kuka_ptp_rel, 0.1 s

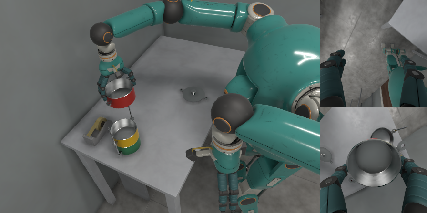R joints 108 35 -76 56 99 -97 16, 584 -87 292, -1 -1 -100, 88 47 -1, 110, tips 0 -64 147, 12 64 148, -12 63 148. L joints 24 121 5 128 -54 85 -48, 286 334 340, 0 0 -100, 0 -100 0, 126, tips 0 75 145, 12 -74 147, -12 -74 147. Torso joints 473. Base. Camera 393 614 903, 4 -69 -72, -99 4 -10

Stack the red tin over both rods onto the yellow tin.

R: PTP_REL {A1 0.63, A2 -2.51, A3 -0.52, A4 -3.68, A5 0.07, A6 0.21, A7 -1.14}
R: GRIP(95.7)
L: PTP_REL {A1 0.32, A2 -0.08, A3 -0.08, A4 0.01, A5 0.01, A6 0.15, A7 0.08}
